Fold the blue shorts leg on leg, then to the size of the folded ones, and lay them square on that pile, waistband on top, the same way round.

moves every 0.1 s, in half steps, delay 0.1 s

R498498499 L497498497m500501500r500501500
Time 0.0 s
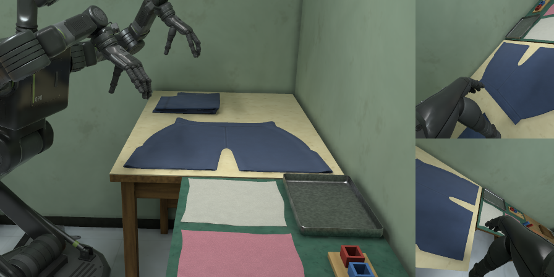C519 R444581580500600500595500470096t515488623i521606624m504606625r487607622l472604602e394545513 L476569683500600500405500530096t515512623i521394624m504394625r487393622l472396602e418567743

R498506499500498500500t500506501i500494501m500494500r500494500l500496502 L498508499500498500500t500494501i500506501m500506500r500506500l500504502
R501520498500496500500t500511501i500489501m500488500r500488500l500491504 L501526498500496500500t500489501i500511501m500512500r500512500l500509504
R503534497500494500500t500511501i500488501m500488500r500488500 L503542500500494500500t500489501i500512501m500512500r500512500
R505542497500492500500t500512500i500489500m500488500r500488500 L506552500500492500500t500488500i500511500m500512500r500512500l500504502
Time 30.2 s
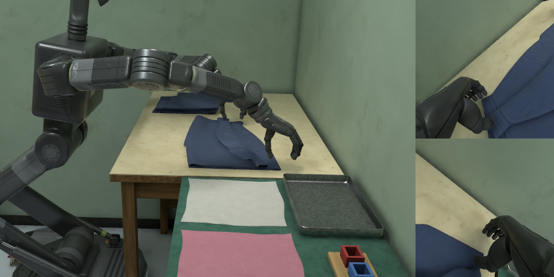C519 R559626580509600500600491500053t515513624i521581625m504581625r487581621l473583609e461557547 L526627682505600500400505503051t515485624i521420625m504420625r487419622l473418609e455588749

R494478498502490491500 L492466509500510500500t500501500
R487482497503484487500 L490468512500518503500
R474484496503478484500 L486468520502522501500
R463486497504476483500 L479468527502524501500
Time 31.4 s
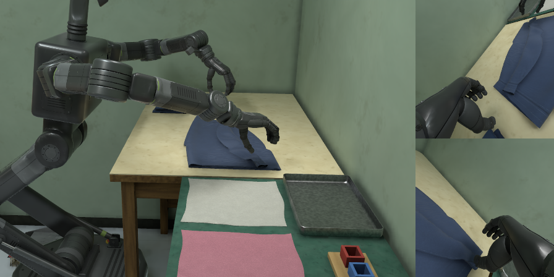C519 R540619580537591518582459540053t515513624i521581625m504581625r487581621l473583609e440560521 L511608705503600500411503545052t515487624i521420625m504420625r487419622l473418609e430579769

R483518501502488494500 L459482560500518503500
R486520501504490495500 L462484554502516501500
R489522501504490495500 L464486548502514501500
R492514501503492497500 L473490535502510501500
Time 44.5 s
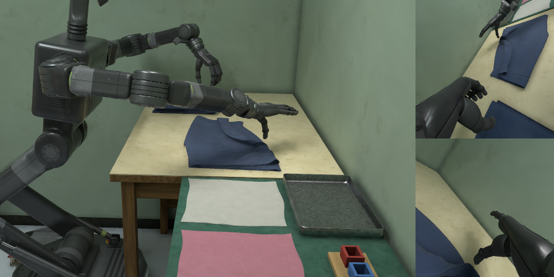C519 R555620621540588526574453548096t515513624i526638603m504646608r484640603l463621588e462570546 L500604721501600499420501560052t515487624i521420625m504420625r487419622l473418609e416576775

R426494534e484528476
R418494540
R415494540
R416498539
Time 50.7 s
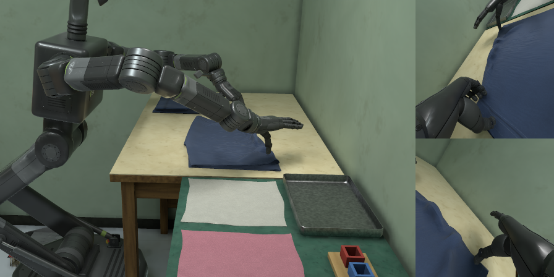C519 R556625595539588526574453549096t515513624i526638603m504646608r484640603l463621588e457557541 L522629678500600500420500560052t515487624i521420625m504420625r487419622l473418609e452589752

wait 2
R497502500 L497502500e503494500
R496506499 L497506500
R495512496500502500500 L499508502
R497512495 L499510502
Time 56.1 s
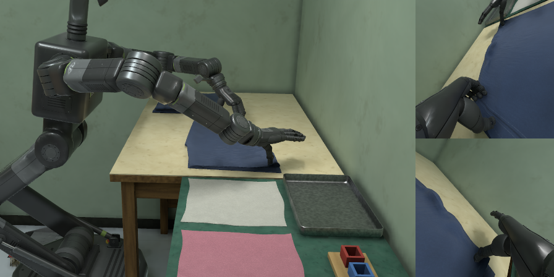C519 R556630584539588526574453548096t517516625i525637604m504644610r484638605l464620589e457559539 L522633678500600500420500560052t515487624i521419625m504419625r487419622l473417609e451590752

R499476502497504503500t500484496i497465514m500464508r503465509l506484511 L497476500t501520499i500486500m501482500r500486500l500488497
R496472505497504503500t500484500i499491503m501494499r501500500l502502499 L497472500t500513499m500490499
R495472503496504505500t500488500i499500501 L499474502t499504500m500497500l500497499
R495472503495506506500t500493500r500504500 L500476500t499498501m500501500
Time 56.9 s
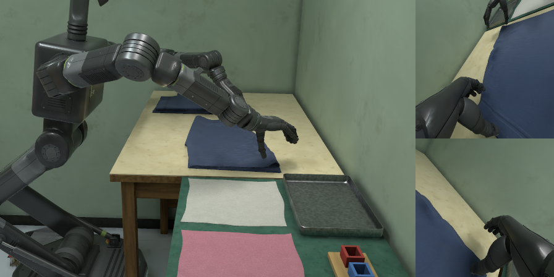C519 R555621584534593517584462540083t516498624i521596625m504596625r488596622l472596607e455547541 L522625678500600500421500562084t515503625i521405625m504404625r487404622l472404607e452587752

R473480503499524510500 L498490496499510502500
R467480501499526510500e479512466 L500488494497510503500
R462480501498526511500e479512469 L500488494497510503500
R458480503498526511500e484512476 L499488492499510502500
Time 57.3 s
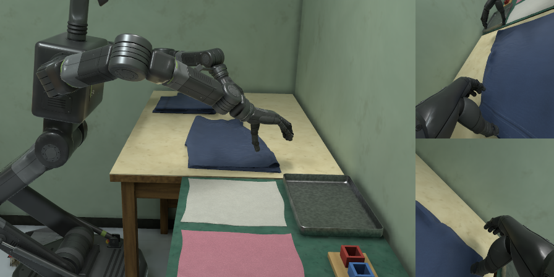C519 R549617584530595510592469524084t515497624i521596625m504596625r488596622l473596607e450549534 L522623677498600499426499567083t515503625i521405625m504404625r487404622l472404607e453586751

R452484504498526511500e484508478 L501490490499510502500
R449480504498528511500 L502488489499512502500
R445482506498528511500 L502486489499512502500
R444486507498528511500 L500490487497510503500
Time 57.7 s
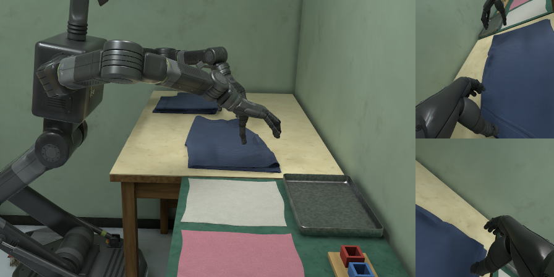C519 R540614584524597505597476507084t515497624i521596625m504596625r488596622l473596607e447550531 L522621675496600498431499572083t515503625i521405625m504404625r487404622l472404607e454586750

R442488509498528514500 L502490486497510503500
R443490511498528514500 L502492483499512502500
R446494514500530513500 L503492481499512502500
R447496515501530511500 L503492481499510502500
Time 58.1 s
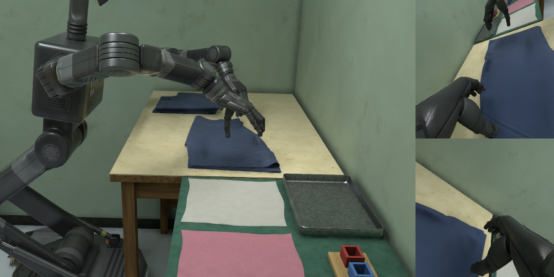C519 R528612586515599499598485487084t515497624i521596625m504596625r488596622l473596607e446545531 L523620672494600497437499578083t515503625i521405625m504404625r487404622l472404607e457586746

R449496519502532507500 L503492479497510503500
R449498525504534501500e513480527 L502492476497512503500
R451500529506536500500 L504492477499512502500
R452500535506536500500 L504492477499510502500
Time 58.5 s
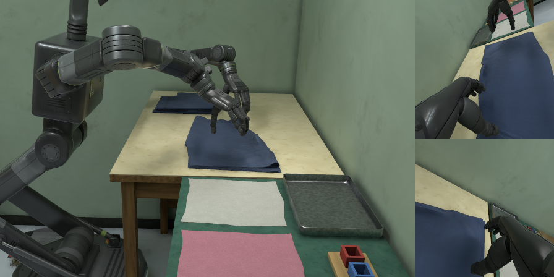C519 R515612591511599499591490460084t515497624i521596625m504596625r488596622l473596607e449540537 L524618667492600496445499584083t515503625i521405625m504404625r487404622l472404607e461586741

R452500540507534501500 L504492474499510502500
R454502545508532499500 L504494474499510502500
R454502547507532498500 L505494473497510503500
R455502549506532500500 L505496473497510503500
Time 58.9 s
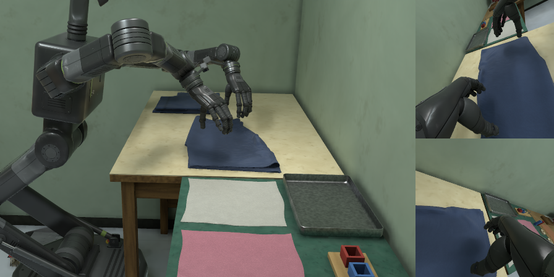C519 R506612599511599502578492438084t515497624i521596625m504596625r488596622l473596607e454539547 L525617661490599496452499588083t515503625i521405625m504404625r487404622l472404607e465586735

R457504553506532500500 L502496473499510502500e514494475
R459504554506530500500e525486569 L502496473499508502500e514492475
R460504553506528500500e521486568 L504496474497508500500
R461504551506528500500e520496562 L504496474497508500500
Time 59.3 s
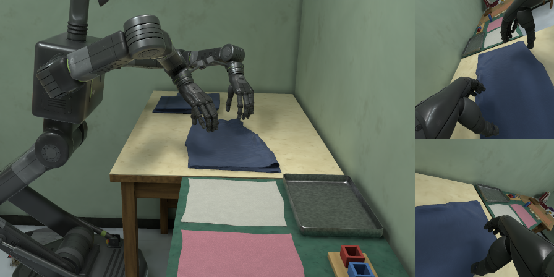C519 R497613611513599503562494422084t515497624i521596625m504596625r488596622l473596607e459536561 L527617655488599495458499591083t515503625i521405625m504404625r487404622l472404607e467585730

R463506550507526501500e519504558 L504498474499508502500
R467506548506524500500 L504498474499508502500
R468506546506522500500 L502496476500508500500
R468506544504520501500 L503496479500506500500
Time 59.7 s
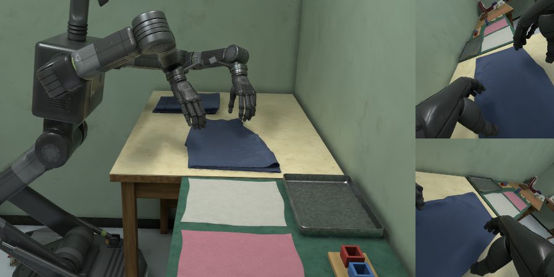C519 R489615622514599504545498411084t515497624i521596625m504596625r488596622l473596607e463537573 L528617650486599495464500593083t515503625i521405625m504404625r487404622l472404607e470585724

R470506541503518500500 L503496479499506502500
R476506534503516500500 L503498481499504502500
R486502520503510500500
R495500506 L498498496
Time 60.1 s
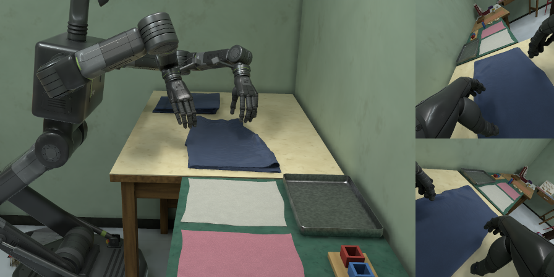C519 R484617630514599505534500406084t515497624i521596625m504596625r488596622l473596607e465539581 L529617646485599495467500594083t515503625i521405625m504404625r487404622l472404607e471584720

hold
hold
hold
hold
hold
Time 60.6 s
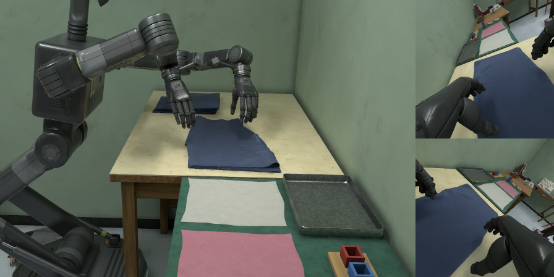C519 R484617630514599505533500406084t515497624i521596625m504596625r488596622l473596607e465539581 L529617646485599495467500594083t515503625i521405625m504404625r487404622l472404607e471584720

R498498496
hold
hold
hold
B501503496
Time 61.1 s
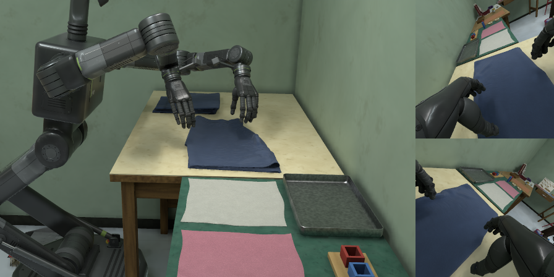C519 R484617630514599505533500406084t515497624i521596625m504596625r488596622l473596607e465539581 L529617646485599495467500594083t515503625i521405625m504404625r487404622l472404607e471584720

B504510485
B507521470
B511531455
B515539443
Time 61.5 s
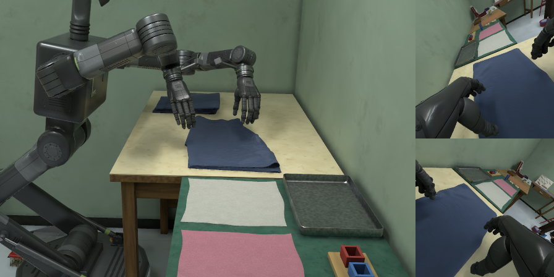C519 R485617628515599504525500403084t515497624i521596625m504596625r488596622l473596607e463539582 L531617641485599496475500597083t515503625i521405625m504404625r487404622l472404607e481584720

B518544435
B519547431
B519546431
B517543435
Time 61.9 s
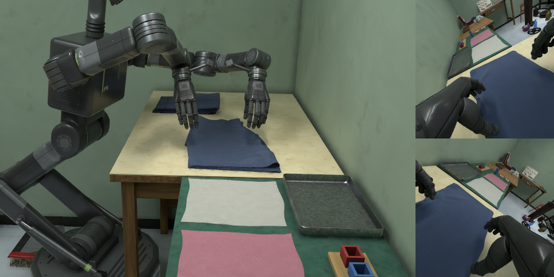C519 R490617627515599501508500400084t515497624i521596625m504596625r488596622l473596607e459539584 L538617631484599499493500600083t515503625i521405625m504404625r487404622l472404607e498584718

B515537444
B511530456
B507520471
B503509486
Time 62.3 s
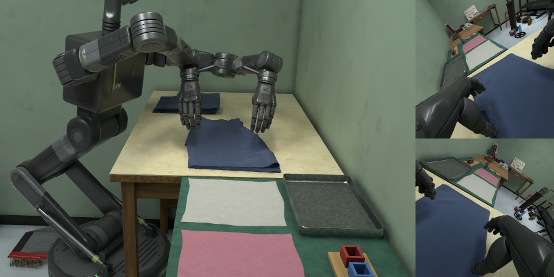C519 R493617625515599499492500400084t515497624i521596625m504596625r488596622l473596607e456539587 L541617622484599501508500600083t515503625i521405625m504404625r487404622l472404607e517584712

hold
hold
hold
hold
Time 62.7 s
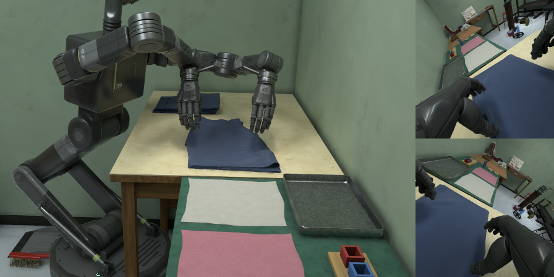C519 R493617624515599499490500400084t515497624i521596625m504596625r488596622l473596607e455539588 L540617620485599501510500600083t515503625i521405625m504404625r487404622l472404607e520584711

hold
hold
hold
hold
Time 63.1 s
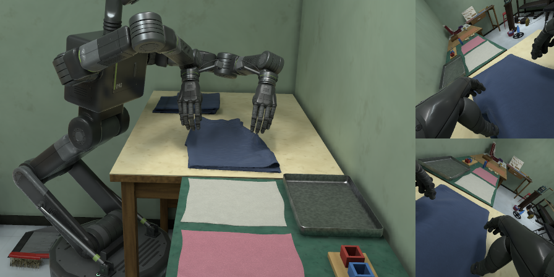C519 R493617624515599498491500400084t515497624i521596625m504596625r488596622l473596607e455539588 L541617620484599501510500600083t515503625i521405625m504404625r487404622l472404607e520584711

R497506500 L497506500
R499516502 L497516500
R499524502 L496524502
R499526502498500499500 L496526502
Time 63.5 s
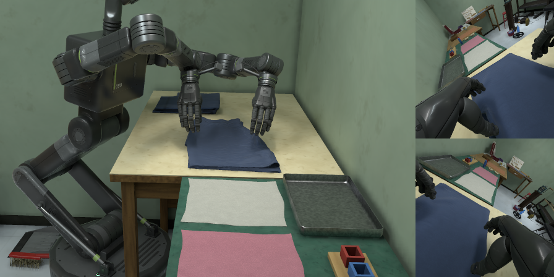C519 R493619625515599499490500400084t515497624i521596625m504596625r488596622l473596607e456540588 L541619620484599501510500600083t515503625i521405625m504404625r487404622l472404607e520585712

R499528502 L496528502497500500500
R499532504497500500500 L496530502
R500530503 L496530502
R499528502 L496528502
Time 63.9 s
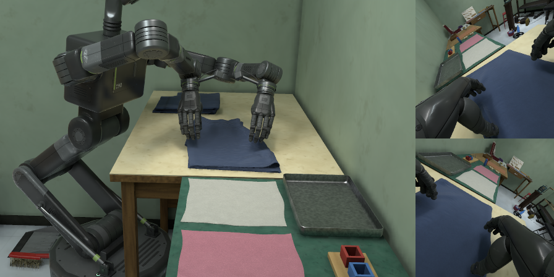C519 R494627625515599497490498400084t515497624i521596625m504596625r488596622l473596607e459545590 L540627621484599500510502600083t515503625i521405625m504404625r487404622l472404607e519590713

R499524502 L497524500
R499518502498500499500 L497518500498500499500
R497510500 L497510500
hold
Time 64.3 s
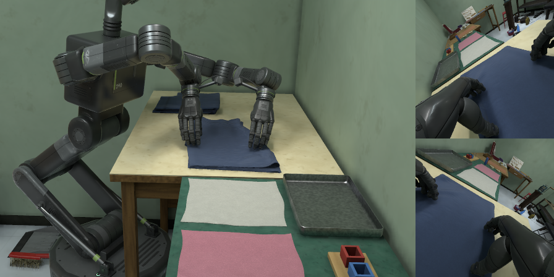C519 R494631625515599496490498400084t515497624i521596625m504596625r488596622l473596607e461548591 L540632621485599499510502600083t515503625i521405625m504404625r487404622l472404607e518593714

hold
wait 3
R498500499 L497500500
R498504499 L497504500
R497506500 L497506500
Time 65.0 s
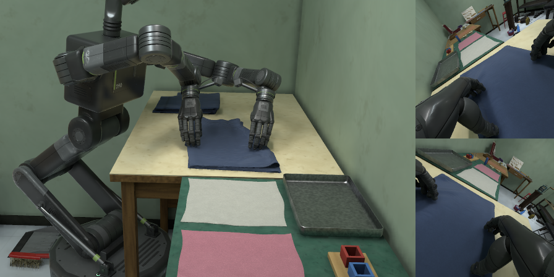C519 R494632625515599496490498400084t515497624i521596625m504596625r488596622l473596607e461548591 L540632621485599499510502600083t515503625i521405625m504404625r487404622l472404607e518593714

R497504500 L497506500
R497504500 L497506500
R497504500 L497506500
R498506499 L498506499
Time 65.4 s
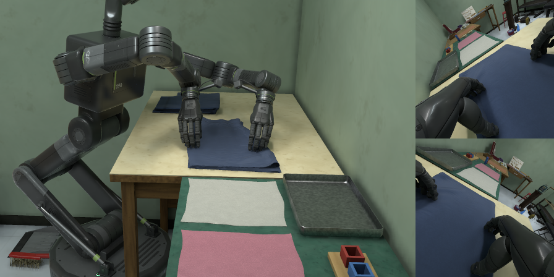C519 R493633625515599496490498400084t515497624i521596625m504596625r488596622l473596607e461549592 L540633621485599499510502600083t515503625i521405625m504404625r487404622l472404607e518594714

R498506499 L497506500
R498506499m499500500 L497506500
L497508500r501499500
hold
Rt500501500 Lt501499499
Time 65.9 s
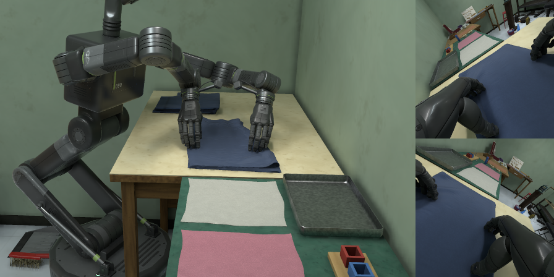C519 R494634625516599496490497400084t515497624i521596625m504596625r488596622l473596607e462549592 L540634621485599499510503600084t515503625i521405625m504404625r488404622l472404607e518594714

R497506500
Lt501498500
Lm499500501
R498504499
hold
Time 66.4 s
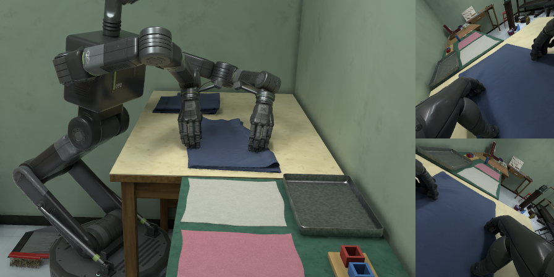C519 R494634625515599496491497400084t515497624i521596625m504596625r488596622l473596607e462550592 L540634621485599499510503599084t515503624i521405625m504404625r488404622l472404607e518594714

L497506500502500501500t500497501r499499500
hold
Rt500502500i500499500m499498501r500499500l500499501 Lt500495500i500501500m500501500r499500500l500501501
Rt500506500i500495500m500495500r500496500l500495502 L497508500t500494500i500505500m500505500r500504500l500504502
Ri500495500l500496502
Rt500506500i500495500m500495500r500495500 Lt500493500i500505500m500505500r500505500l500503501
Rt500507500i500495500m500494500r500495500l500496501 Lt500493500i500505500m500505500r500505500l500505501
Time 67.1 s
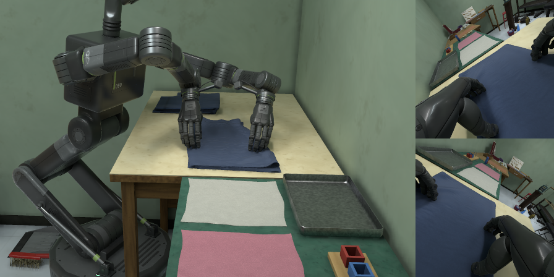C519 R494634625515599496490497400078t515500624i521591625m504594625r488593622l472592608e462550592 L540634621485599499510503599078t515501624i521409625m504406625r487406622l473408608e518594713

Rt500507500i500495500r500495500l500495501 Lt500493500i500505500m500505500r500505500l500505501
R497506500t500507501i500495500m500494501r500495500 Lt500492500i500505500m500505500r500505500l500502500
Rt500507501i500495500m500494501r500495500l499500499 Lt499492501i500505500m500505501r500505500l499499499
R497504500i500495500r500495500l499502498 L497506500t499492501i500505500m500505501r500505500l499497498
